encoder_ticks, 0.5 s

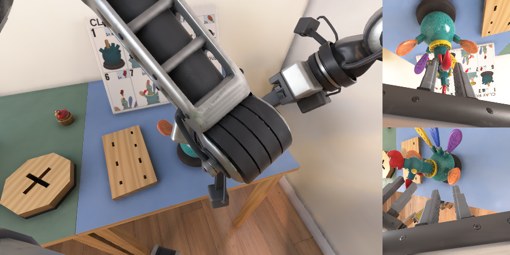R joints 104 46 -103 115 -71 50 -159, 407 -48 201, 7 56 -82, 69 -62 -36, 23. L joints 118 3 -113 129 -103 94 128, 350 60 179, 61 31 -73, -17 95 26, 27. Torso joints 359. Base. Head 13 50. Camera 115 18 467, 62 15 -77, 23 -97 0
3236,2571,876,3361,1238,2621,236,23,3386,2087,764,3521,875,3119,3505,27,359,0,0,2048,2200,2618

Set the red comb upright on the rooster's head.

3236,2570,876,3360,1238,2621,236,23,3419,2063,845,3531,959,3160,3521,27,359,0,0,2048,2199,2618
